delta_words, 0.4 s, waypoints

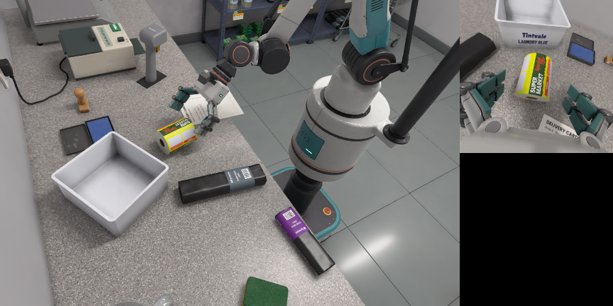R -58 652 652, -55 71 -45, -64 0 77, 120. Camera 732, 9 77 64, 99 -12 0

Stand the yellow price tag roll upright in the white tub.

R left 13 down 41 near 11 tipaway 0 close 14
